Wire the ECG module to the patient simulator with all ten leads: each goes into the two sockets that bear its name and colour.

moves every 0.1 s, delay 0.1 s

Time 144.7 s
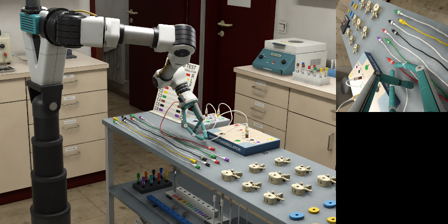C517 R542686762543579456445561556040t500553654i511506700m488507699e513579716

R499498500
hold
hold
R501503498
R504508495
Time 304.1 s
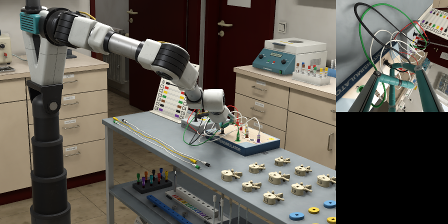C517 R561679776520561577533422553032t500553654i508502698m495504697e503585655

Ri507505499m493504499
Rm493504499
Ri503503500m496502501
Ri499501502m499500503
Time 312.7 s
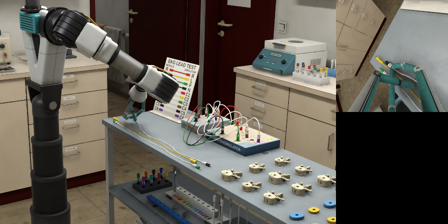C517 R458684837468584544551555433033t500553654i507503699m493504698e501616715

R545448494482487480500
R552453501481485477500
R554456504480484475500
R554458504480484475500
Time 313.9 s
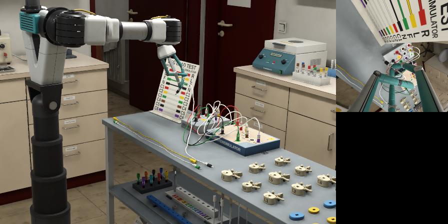C517 R523649833547588491582453468033t500553654i507503699m493504698e501574749

R564504499493484469500e500502500
R556511499494486473500e500511499
R544519499495489478500e498516501
R526530499497493486500e496522502
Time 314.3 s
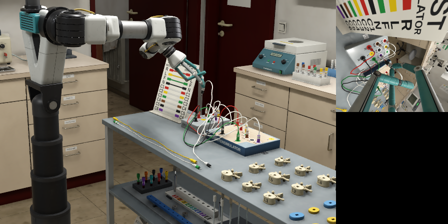C517 R547650833575565495564425487033t500553654i507503699m493504698e500576749

R511535500499496493500e494524504
R501539500e493526504
R499539500e492526504
R498536500e491524505
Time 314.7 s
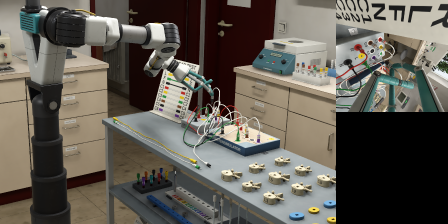C517 R552662833581558497558419491033t500553654i507503699m493504698e498585751

R498530500e492520504
R498519500e494513503
R498511500
hold
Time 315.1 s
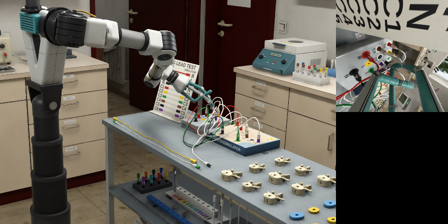C517 R552672833581558498558419491033t500553654i507503699m493504698e496590752

hold
hold
R496501502500500498500
R494504503500500497500
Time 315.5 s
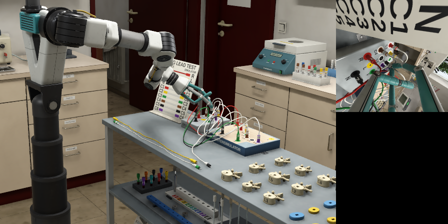C517 R552673833581558498558419491033t500553654i507503699m493504698e495590752

R494506503499500497500
R496505502
R498504500
R498504500
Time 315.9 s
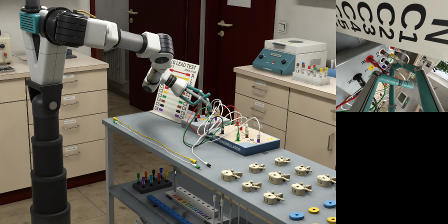C517 R551675834583556497556417491033t500553654i507504699m493504698e493593754

R499503500501500504500
R499502500501500507500
R500500500500500507500
hold
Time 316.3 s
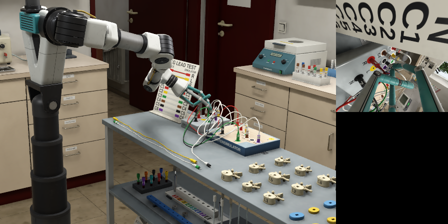C517 R551676834580560498559420491034t500553654i506505699m493506699e494593753

hold
hold
hold
R498504500
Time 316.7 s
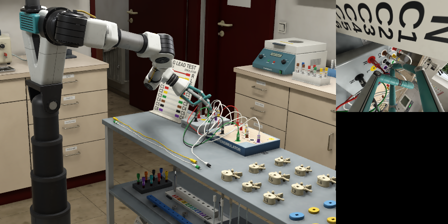C517 R551677834579562497561421491034t500553654i507505699m493506699e494592753

R497507500
R496510500
R496512499
R496513499
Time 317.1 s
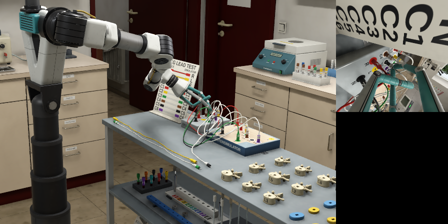C517 R550679834579561497561421491038t500553654i507508699m493509699e493594754

R496515500
R496516500i491491496m508491497e495506502
R495516500i491489496
R495515499i491490496m508490496
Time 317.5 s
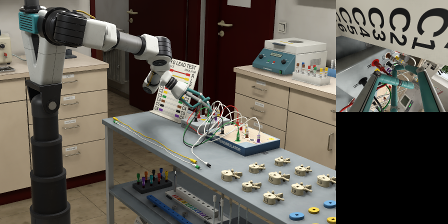C517 R550681834579561497560421491042t500554653i506512699m493513699e492595755

R495512500m509490497
hold
R496509500
R498504500
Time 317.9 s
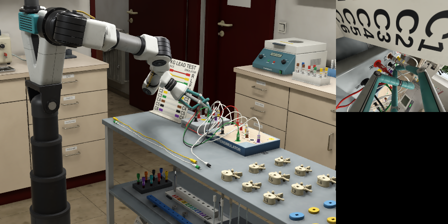C517 R549681834580561498560421491045t500554653i506515699m493515699e492596755

R501499500
R503493500
R503490500
R502492500i492494497m509494497
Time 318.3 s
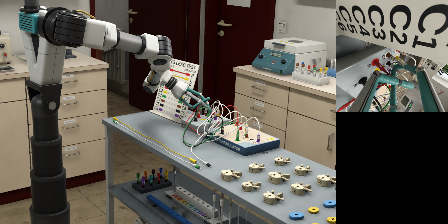C517 R550680834579562497561421491035t500553654i505507698m493508699e493594754

Ri494499498m508499497
Ri494502498m508502498
Rm507502498
Ri494501498
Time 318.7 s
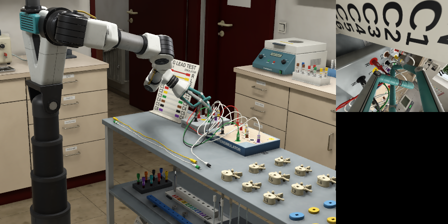C517 R551679834578562497562422491034t500553654i505507698m494506699e494594753

Ri505503500m495503500
Ri508504500m492505500
Rm492505499
Rm496502500
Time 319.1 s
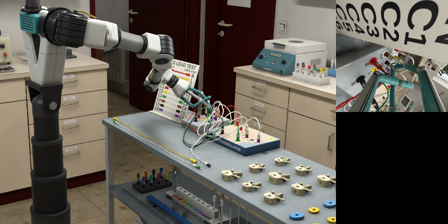C517 R551679834579562497561422491042t500553654i510510698m488510699e494593753

Ri500498501m501498501
Ri499497501m502496501
Ri499497501
Rm501498500
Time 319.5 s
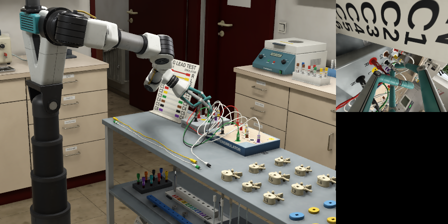C517 R551679834579562497561422491042t500553654i511509699m488508699e494593753

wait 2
R495484500500499501500
R490468499500497502500e514477489
R485448496500494504500e523462480
R483441490498491507500e527454471
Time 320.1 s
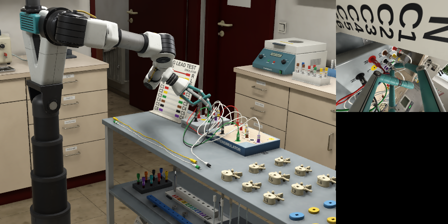C517 R549672834578563499563422493041t500553654i511507699m488507699e498587750

R486449476494486511500e531454455
R490466461490480515500e532458442
R495482451488476518500
R497491446487475519500
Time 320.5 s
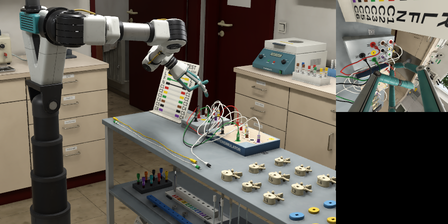C517 R545658828570571507571430507041t500553654i511507699m488507699e507574737

R498495446487475519500
R498496447487475519500
R499497448487475520500e507480442
R499497449487475520500e503480449
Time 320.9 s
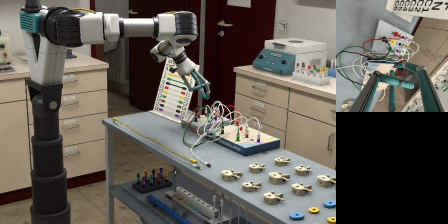C517 R543657806546588513577453544041t500553654i511507699m488507699e515564707

R499497450487474519500
R498497450487474519500
R498497450487474519500
R498499450486474519500
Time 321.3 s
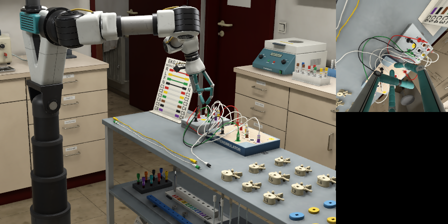C517 R542657790524597510568476569041t500553654i511507699m488507699e515559696

R498502449484474517500
R497505450482474514500
R496509449481474510500e500498501
R495513450479474507500
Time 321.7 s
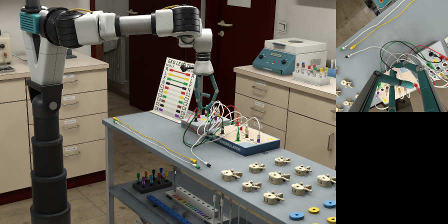C517 R540659769500600493541506591041t500553654i511507699m488507699e514558689

R494517450478473504500
R494519450477473502500
R493521450478474501500
R493521451478474500500e501514500
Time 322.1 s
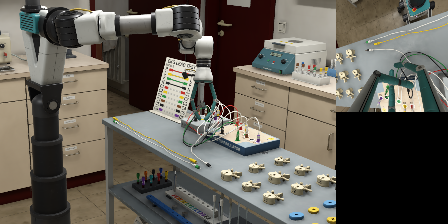C517 R538665749502595468509532594041t500553654i511507699m488507699e515559691

R492523450478474500500e501520497
R493525451478474500500e501523497
R495531456482479500500
R498535465488486500500e499532492
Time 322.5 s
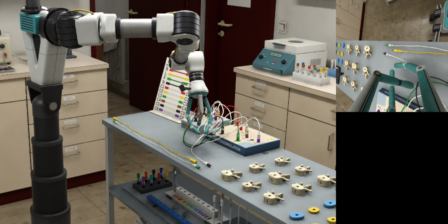C517 R537673730515583447481555581041t500553654i511507699m488507699e515566690

R500534476494493499500e499528493
R501529484e498524493
R501519492e499514498
R500509496e499510497
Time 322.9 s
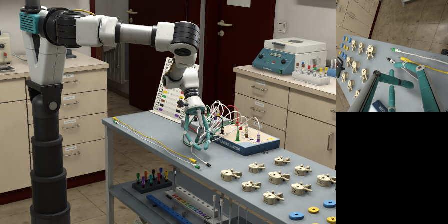C517 R538684721520579442474561574041t500553654i511507699m488507699e514575688

R499503499e499507496
hold
hold
hold
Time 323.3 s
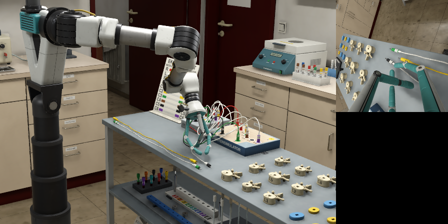C517 R538686720521579442474561575041t500553654i511507699m488507699e514576687

R499503497
R501507493
R502511489
R503513488499499500500e498511493
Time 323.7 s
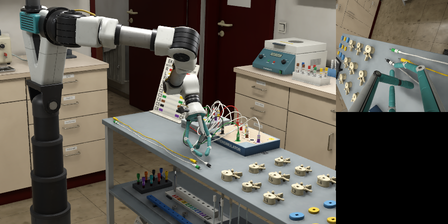C517 R539689718520579442474561575041t500553654i511507699m488507699e514577686

R502512489e497514491
R501511492e497514492
R500509494500500500500e498510495
R499508496e498509496
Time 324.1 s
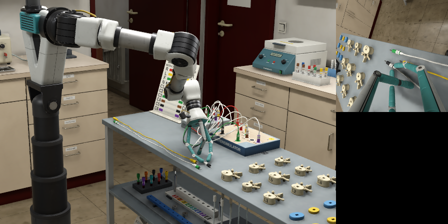C517 R540693715521579442473562574041t500553654i511507699m488507699e513582684

R500504498e499505498
Ri501500501m500500501
R499501499i501501502m500502502
Ri502503503m499503503
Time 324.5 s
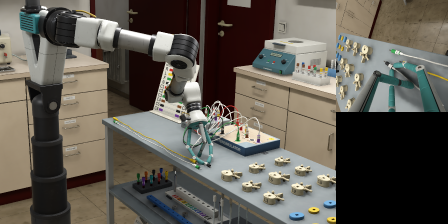C517 R540694715521579442473562574038t500553654i511505699m490505699e513582684

Ri503505503m498505503
Ri503507502m496507503
Ri484494494m515494494
Rm516493494
Ri487495495m513494495
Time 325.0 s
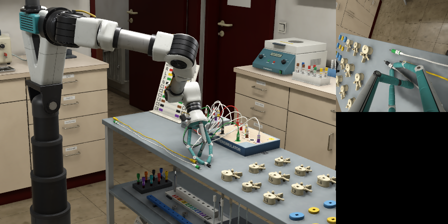C517 R540694715521579442473562574036t500553654i509505699m492505700e513582684

Ri489500497m511499497
Rm510501497
hold
Rm511500497
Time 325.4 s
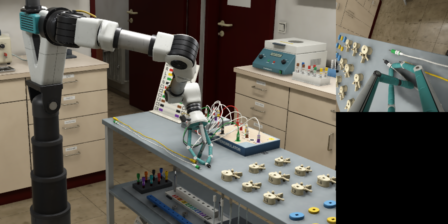C517 R540695714521579442473562574033t500553654i507502699m493502699e513583684

hold
hold
hold
R496486507503501501500
R495472514506502502500
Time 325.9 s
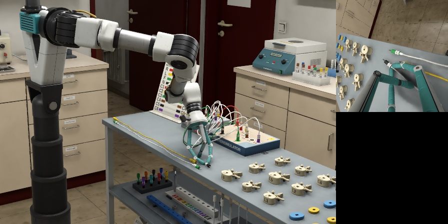C517 R540695714521579442473562574033t500553654i507502699m493502699e513583684

R495454522511504503500
R498445525515505504500
R509442525521507504500e494471466
R521446522526509505500
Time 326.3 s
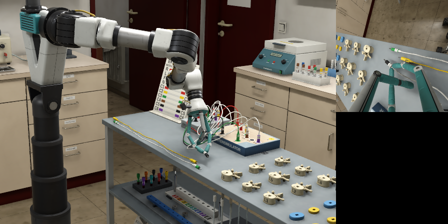C517 R539680723515587453475549583033t500553654i507503699m493503699e512574674

R530451519529510505500
R534455517531510506500
R536458516531510505500
R536460516531510505500
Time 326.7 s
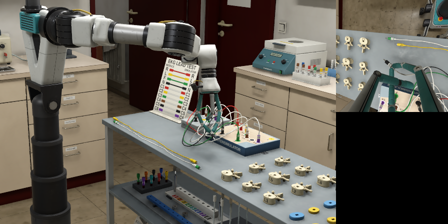C517 R549664732505599485484516597033t500553654i507503699m493503699e507568660

R536464517531510504500
R536469517532510503500
R537476518532510501500
R538483518532510500500
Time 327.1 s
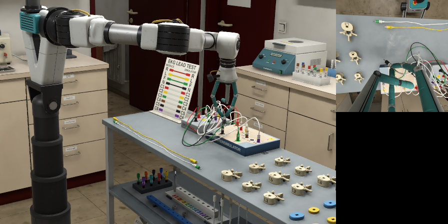C517 R562652740500597523496477597033t500553654i507503699m493503699e503567652

R538490519532510499500
R538496520532510498500e498508496
R539500521532510497500
R538504520531510496500
